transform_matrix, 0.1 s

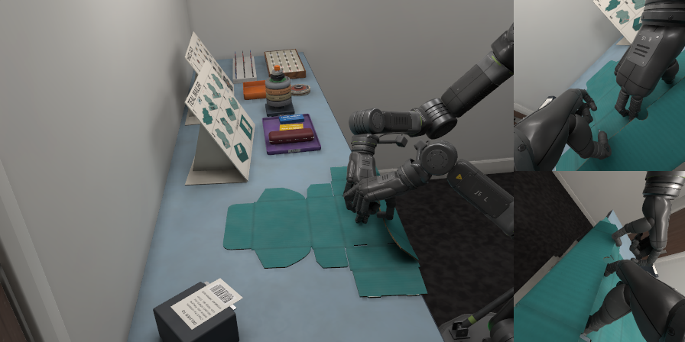R 501 -35 914, 29 2 -96, 2 100 2, 96, tips 15 -12 123, 23 107 124, 6 106 125, -10 40 67, -22 39 60. L 506 77 957, 22 -4 -97, -95 21 -22, 27, tips 16 -18 106, 16 -77 107, 6 -44 74, -10 -40 66, -21 -39 60. Base. Camera 747 1003 1617, 1 -88 -48, -100 4 -8
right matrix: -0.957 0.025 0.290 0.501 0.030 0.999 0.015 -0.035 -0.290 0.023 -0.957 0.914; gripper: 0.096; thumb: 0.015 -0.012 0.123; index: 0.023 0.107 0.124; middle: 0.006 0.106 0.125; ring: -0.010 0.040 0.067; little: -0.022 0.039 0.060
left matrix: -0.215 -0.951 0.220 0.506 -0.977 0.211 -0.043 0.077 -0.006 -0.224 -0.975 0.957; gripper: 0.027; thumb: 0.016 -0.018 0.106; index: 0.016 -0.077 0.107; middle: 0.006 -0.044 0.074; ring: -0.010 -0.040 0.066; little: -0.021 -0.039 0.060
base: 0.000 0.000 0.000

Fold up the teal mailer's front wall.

right matrix: -0.961 0.018 0.276 0.499 0.019 1.000 0.001 -0.037 -0.276 0.006 -0.961 0.899; gripper: 0.088; thumb: 0.020 -0.008 0.125; index: 0.027 0.101 0.126; middle: 0.006 0.106 0.126; ring: -0.010 0.040 0.066; little: -0.021 0.039 0.060
left matrix: -0.366 -0.916 0.163 0.528 -0.931 0.362 -0.058 0.087 -0.006 -0.173 -0.985 0.955; thumb: 0.015 -0.017 0.106; ring: -0.010 -0.041 0.066
